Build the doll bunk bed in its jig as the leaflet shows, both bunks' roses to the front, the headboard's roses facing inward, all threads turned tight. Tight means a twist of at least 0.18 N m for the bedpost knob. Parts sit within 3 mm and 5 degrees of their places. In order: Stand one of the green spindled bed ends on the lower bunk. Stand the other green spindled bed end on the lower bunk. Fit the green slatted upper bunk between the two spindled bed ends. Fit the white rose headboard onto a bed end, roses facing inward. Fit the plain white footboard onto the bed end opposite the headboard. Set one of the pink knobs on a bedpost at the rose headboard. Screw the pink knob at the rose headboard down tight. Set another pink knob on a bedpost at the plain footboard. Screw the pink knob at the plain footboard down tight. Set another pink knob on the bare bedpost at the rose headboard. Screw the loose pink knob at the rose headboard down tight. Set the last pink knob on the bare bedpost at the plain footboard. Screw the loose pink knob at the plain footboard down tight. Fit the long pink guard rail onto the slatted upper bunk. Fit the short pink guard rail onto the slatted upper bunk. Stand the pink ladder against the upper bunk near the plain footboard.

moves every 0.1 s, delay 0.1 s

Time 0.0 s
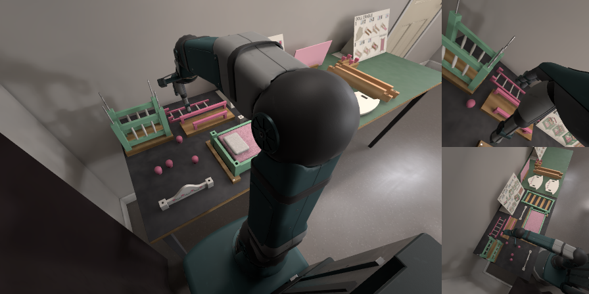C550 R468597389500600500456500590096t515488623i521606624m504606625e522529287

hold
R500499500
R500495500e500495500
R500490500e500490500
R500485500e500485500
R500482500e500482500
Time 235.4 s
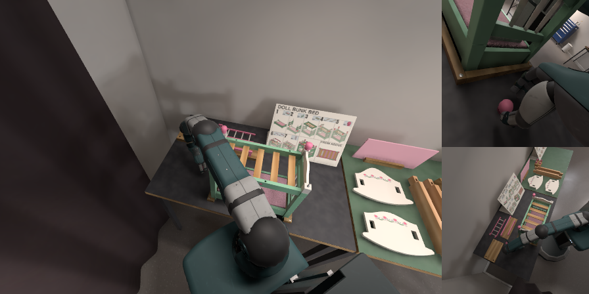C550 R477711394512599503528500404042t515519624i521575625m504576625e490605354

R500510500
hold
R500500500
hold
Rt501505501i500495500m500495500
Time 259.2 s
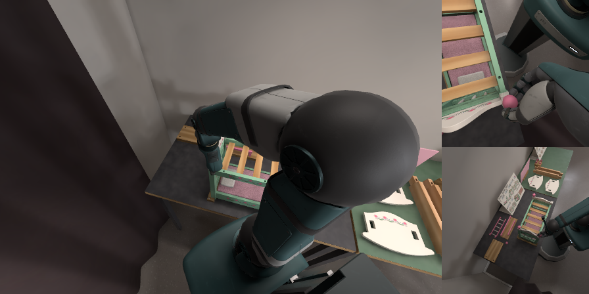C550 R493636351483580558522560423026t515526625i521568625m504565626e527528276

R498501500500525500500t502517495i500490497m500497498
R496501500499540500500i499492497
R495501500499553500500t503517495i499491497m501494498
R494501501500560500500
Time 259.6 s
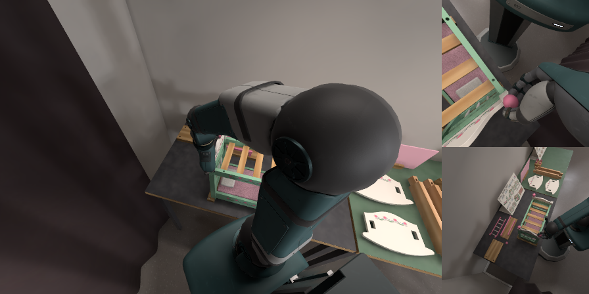C550 R493637351510580559487560421023t514527624i521566625m504565625e526528279

R495501503500561500500
R496500504500561500500m500495499
R497500505500561500500
R498501506500561500500
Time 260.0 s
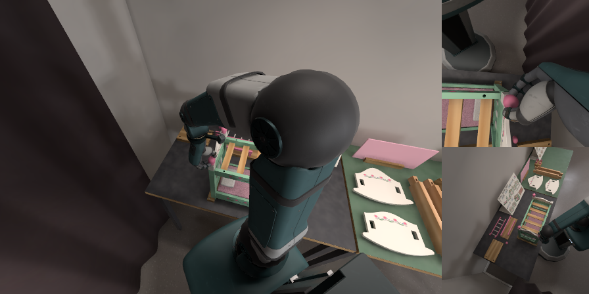C550 R492637351552580530431560459023t514528624i521566625m504564625e522529286

R500501506500561500500
R502501507500562500500
R503501506501562500500
R504501505501561500500
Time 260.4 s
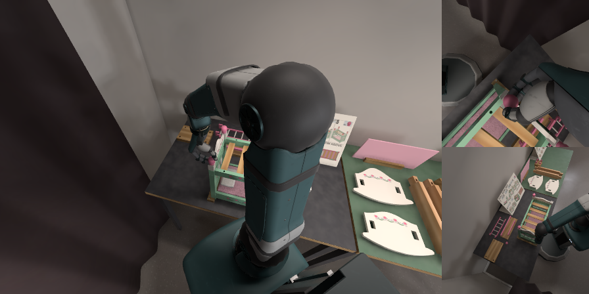C550 R492637352557580479425561527023t514528624i521566625m504564625e519530292

R506501505500561500500
R507501503500561500500
R507501502500561500500
R508501500500561500500
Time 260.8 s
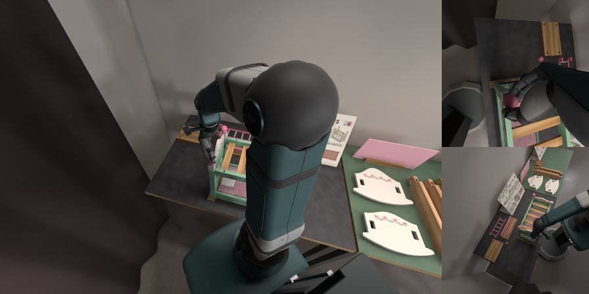C550 R493637353520580443474560575023t514528624i521566625m504564625e521530292

R508501499500561500500
R508501497500561500500
R507501496500561500500
R506501495499561500500
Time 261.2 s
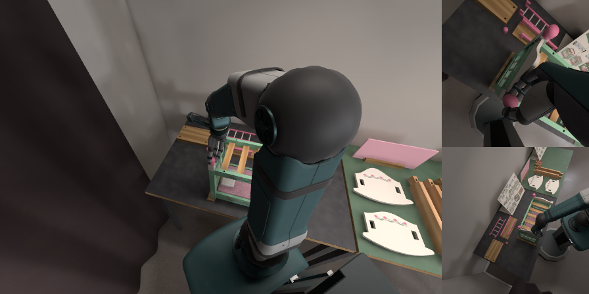C550 R494637353469580449541560569023t515528624i521566625m504564625e523529288

R505500494499561500500
R503500493500560500500
R502501493500560500500
R501501493499561500500
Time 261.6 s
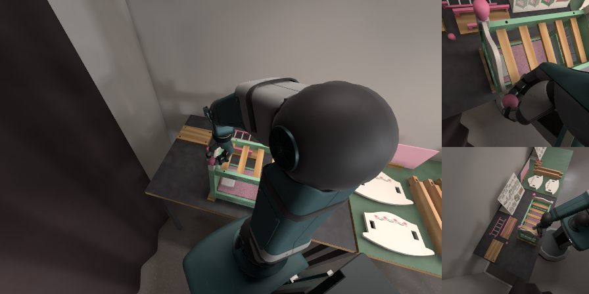C550 R494637352440580491579560513023t515528624i521566625m504564625e526528280

R499500493499561500500
R498500494499561500500
R497500495499557500500
R498500496499536500500
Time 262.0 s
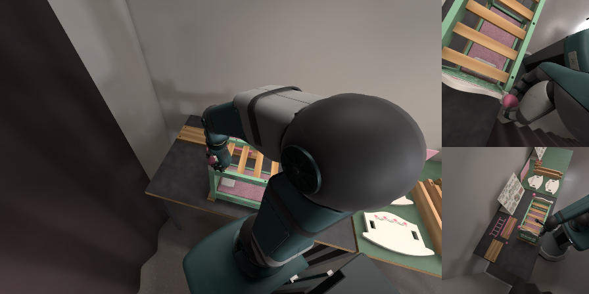C550 R494637351455580540560560447023t515528624i521566625m504564625e528529275

R499500498500514500500
hold
hold
R501499500499497500500t502513497i500493498m500497498
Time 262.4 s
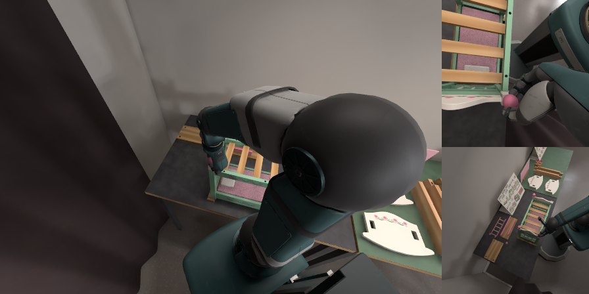C550 R493637351465580549547560435023t515527624i521566625m504564625e528529275

R502498501500492500500t500504499i500498499m500499499
R502497501500481500500t500499500i500501500m500501500
R503497502500469500500t500497500i500503500m500503500
R504497505500456500500t500496500i500503500m500504500
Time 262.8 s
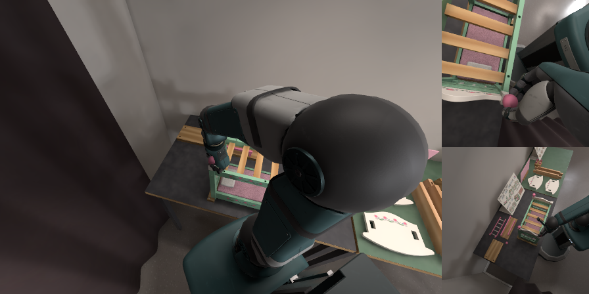C550 R494636351456580541558560445026t515526624i521568625m503565625e528529275

R503499507500446500500m500503500
R501500507500441500500
R500500506500440500500i500499500m500503500
R498500506500440500500i499500500
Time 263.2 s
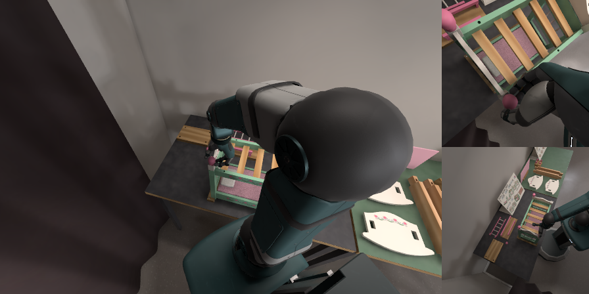C550 R494636352440580499580560501032t515523624i521570625m503569625e527528277

R497500506500440500500
R496500506501440500500
R495500504501440500500
R494500502500440500500i501500500m501500500
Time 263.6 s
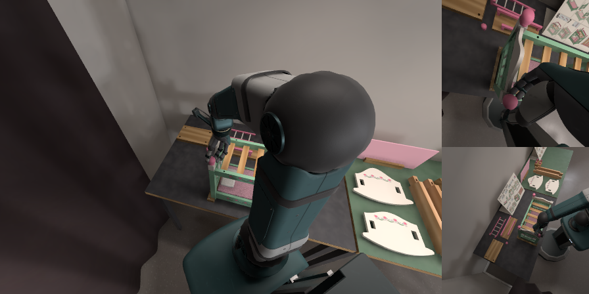C550 R494636353462580453551560562034t515523624i520571625m503571625e524529285

R494500501500439500500
R494500501500440500500
R493500500500440500500i500498500
R493500498500440500500m500501500
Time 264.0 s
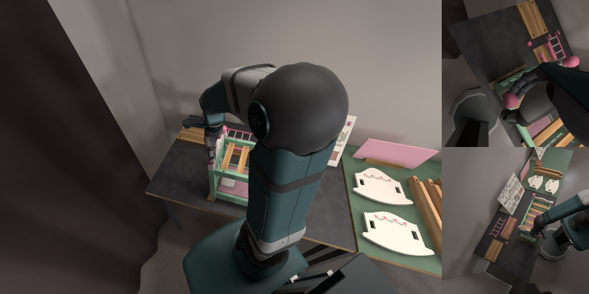C550 R493636353511580441485560578034t515523624i521572625m504571625e522530291

R495500495500440500500
R496500494500440500500
R497500494500439500500
R499499494500440500500
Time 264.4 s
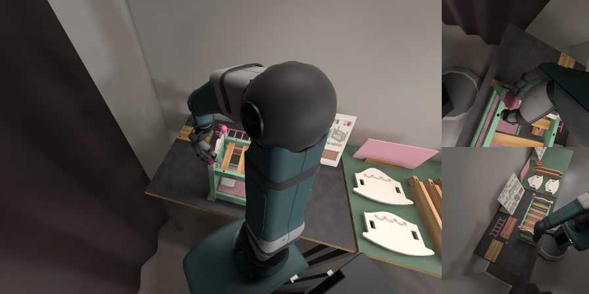C550 R492636352553580471430560539034t515523624i521571625m504571625e520530292

R500500493500440500500
R501500493500440500500
R503500494500440500500
R504499495500440500500
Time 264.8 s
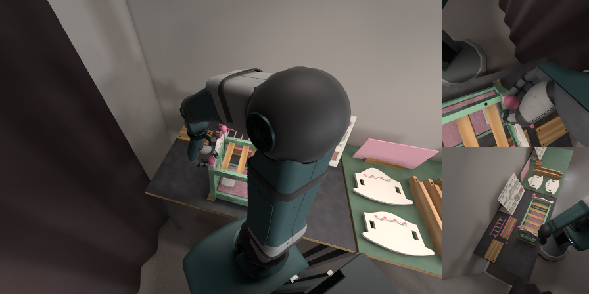C550 R492636351556580522425560472033t515523624i521570625m504571625e521529288

R505500496499440500500i500501500
R505500497499440499500
R506500498500440500500
R507500499500440500500
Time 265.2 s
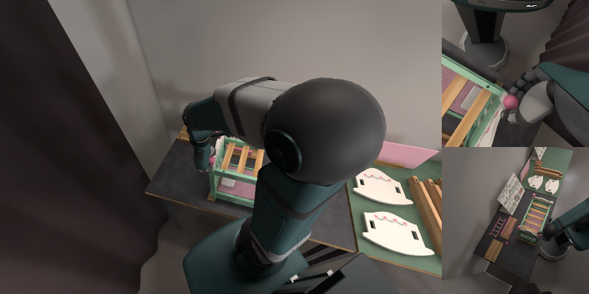C550 R493636351520580557474560425034t515523624i521571625m504571625e524529281

R507500500500444500500
R503500500500464500500
R500500501500486500500
hold
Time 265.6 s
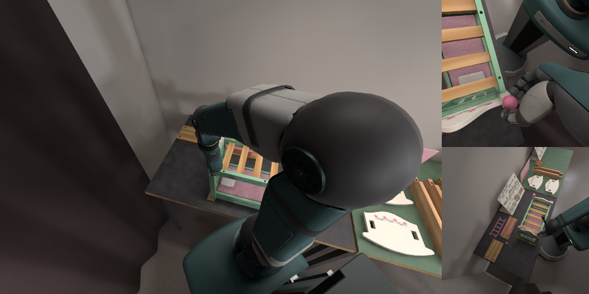C550 R493636351482580558524561424034t515523624i521571625m504571625e527529276

R500500500
Rt500504500i500495500m500495500
R501501500500501500500
R500502500500502500500t500504500i500495500m500495500
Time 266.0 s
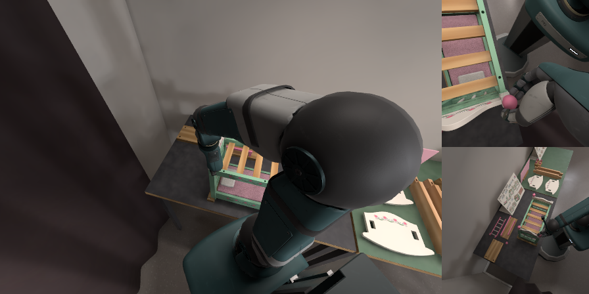C550 R493636351482580557524560424029t515525624i521569625m504569625e527529276

R500503500500503500500t500504500i500495500m500495500
R499503500500506500500t500499500i499500500m500495500
R498502500500514500500t500504499i500498499m500500499
R497501500500525500500t501511497i500495498m500499498
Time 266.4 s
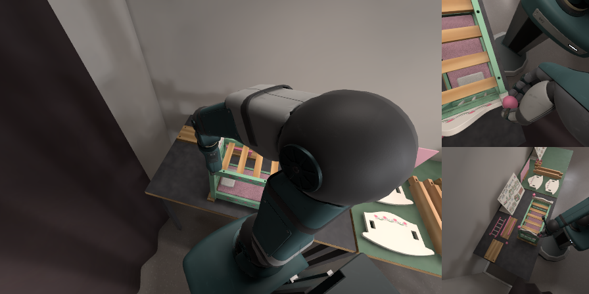C550 R493637351484580558520560423026t515525625i521565626m504564626e527528277

R496500500500540500500t501516496i500492498m500498499
R494500501500553500500t502515496m500497499
R494500502500559500500t503516496i499492498m500496499
R494501503500561500500i499491497
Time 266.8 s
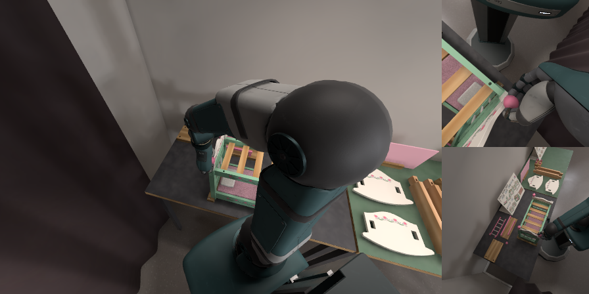C550 R493637351523580556470560426024t514527624i522565625m504565625e525529280

R495501504500561500500
R497501506500561500500
R498500507500560500500
R500500507500561500500
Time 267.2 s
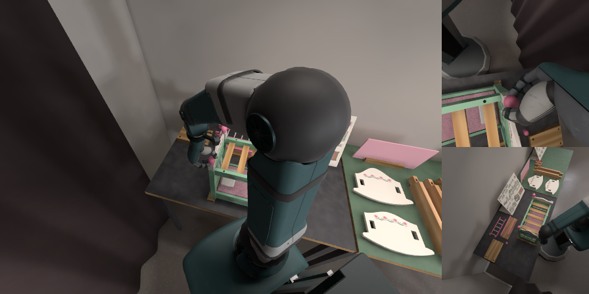C550 R492637352558580518424560476023t514527624i521565625m504565625e521529288

R502501507501561500500
R503501506501561500500t503513497i499492498
R505501506500561500500t503514496i499490497
R506501505500560500500
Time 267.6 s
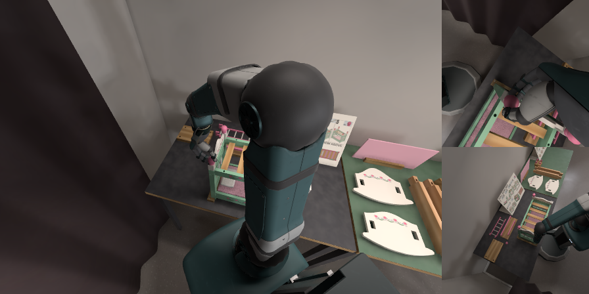C550 R492637352551580467433560543023t515527624i521565625m504565625e519530292

R507500503501560500500
R508500502501561500500
R508500501500561500500
R508500500500560500500
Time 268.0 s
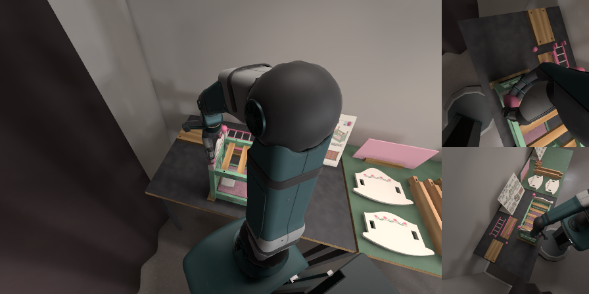C550 R493637353507580440491560579023t516528624i521565625m504565625e521530292

R508501498500561500500
R508501496499562500500
R506500495499561500500
R505500494500560500500t499514496
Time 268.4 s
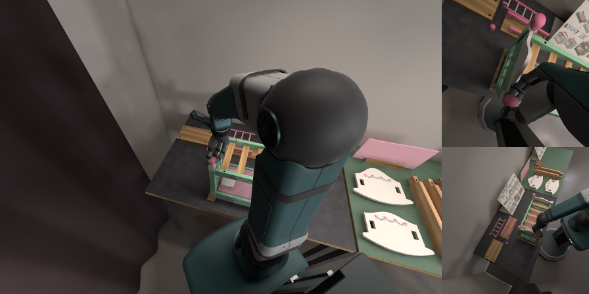C550 R494637353458580457555560558023t518528624i521565625m504565625e524529286

R503500493500560500500
R502500493500561500500
R501500492499561500500
R499500492499561500500
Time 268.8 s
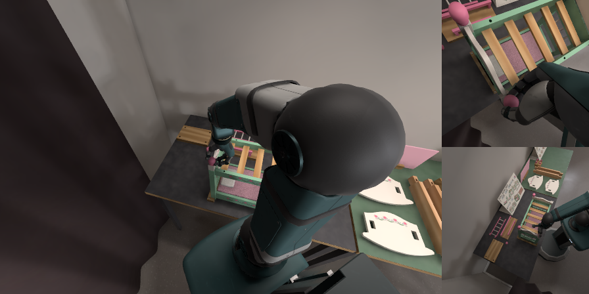C550 R494637352440580505580560495023t517528624i521565625m504565625e526528279

R497500493499560500500
R496500494500557500500
R497500496500536500500t498514496
R499500498500514500500
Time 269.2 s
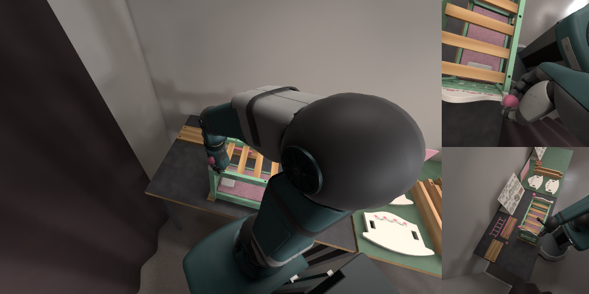C550 R494637351462580547550561438023t517528624i521565625m504565625e527529275

hold
hold
R500499500499496500500t499511497i500493498m500498499
R500498500500492500500t500504500i500498500m500499500
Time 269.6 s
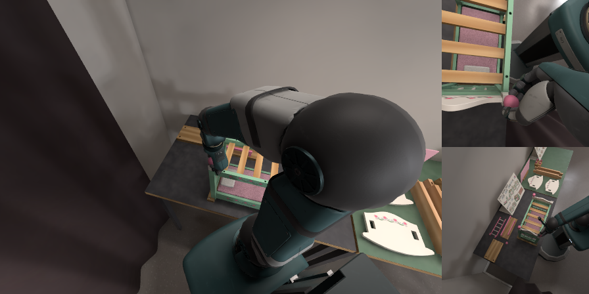C550 R494637351465580549547560435023t516527624i521565625m504565625e527529275

R501497501500482500500t500499500i500501500m500501500
R502496502500470500500t499497500i500503500m500503500
R502497504500455500500
R502499507500445500500
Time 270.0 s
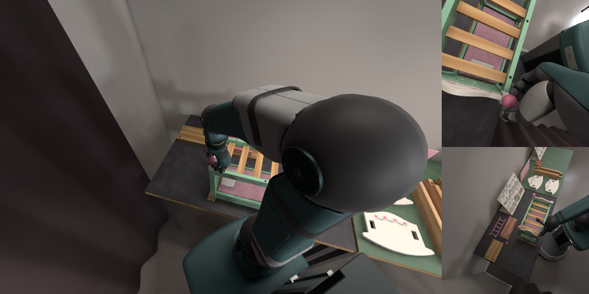C550 R494636351451580535565560453028t516525624i521569625m504567625e528529275

R502500508500440500500
R500500507500440500500
R498500506500440500500i499499499
R497500506500440500500
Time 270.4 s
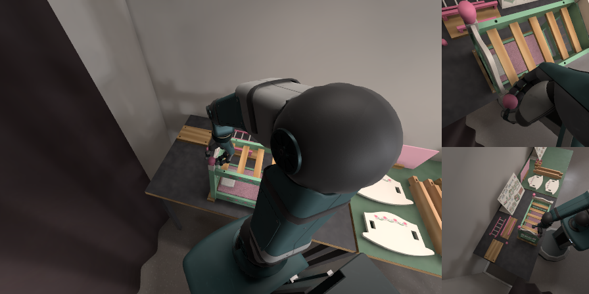C550 R494636352442580486578560518030t516524624i521570625m504568625e526528279

R496500505501440500500i499498499
R495500504501440501500i500498500
R494499503500439500500
R493500501500440500500i500498500
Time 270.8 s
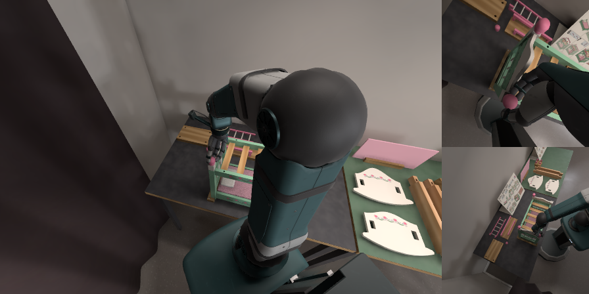C550 R493636353473580446536560571030t516524624i520570625m504568625e524529287

R493500500500440500500i500497500
R494500498500440500500
R494500497500439500500m500501500
R495500495500440500500i501496499
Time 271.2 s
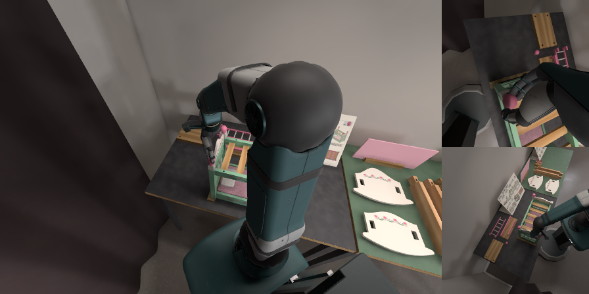C550 R493636353524580445468560573030t516524624i521570625m504568625e521530292

R496500494500440500500
R497500494500440500500
R499500493500440500500i500496499
R501500493500440500500
